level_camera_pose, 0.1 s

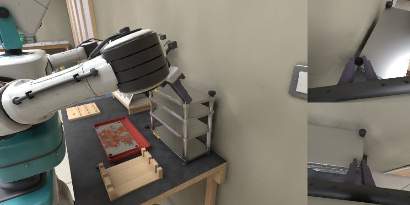R 113 266 665, 54 79 29, 47 0 -88, 14. L 90 261 991, 51 82 -26, -45 0 -89, 27. Base. Camera 582, -2 38 92, 100 5 0
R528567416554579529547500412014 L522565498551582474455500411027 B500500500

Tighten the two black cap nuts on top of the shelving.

R529570417 L522565498551582474455500411000
